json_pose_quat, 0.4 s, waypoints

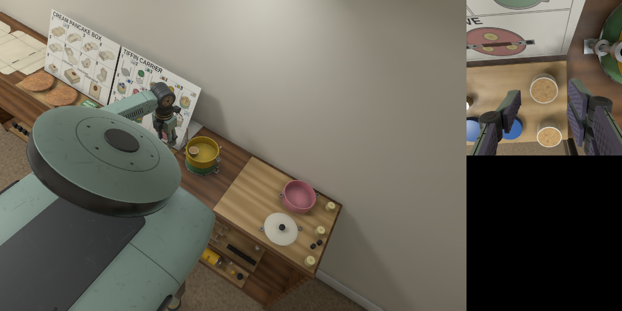R 545 253 89, 0 0 -100, -6 -100 0, 52. Base. Camera -34 -275 1037, 57 21 -79, 52 -84 15
{"arm": {"position": [0.545, 0.253, 0.089], "rotation": [0.002, 1.000, -0.031, 0.000], "gripper": 0.052}, "base": [0.000, 0.000, 0.000]}

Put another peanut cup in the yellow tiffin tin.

{"arm": {"position": [0.544, 0.254, 0.036], "rotation": [0.001, 1.000, -0.027, 0.000]}}
